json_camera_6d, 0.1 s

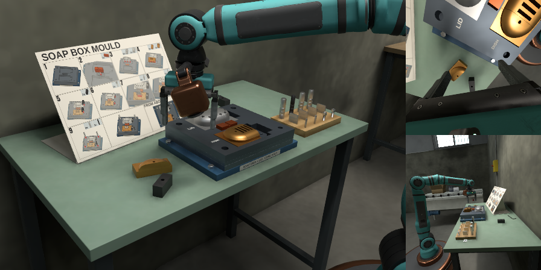R -35 -34 980, -3 90 43, 99 9 -12, 109. Camera 1332, 3 -91 -42
{"arm": {"position": [-0.035, -0.034, 0.980], "rotation": [0.148, -0.418, 0.896, 0.988, 0.094, -0.120], "gripper": 0.109}}

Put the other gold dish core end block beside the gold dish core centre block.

{"arm": {"position": [-0.097, -0.011, 0.965], "rotation": [-0.231, -0.422, 0.877, 0.972, -0.068, 0.224], "gripper": 0.110}}
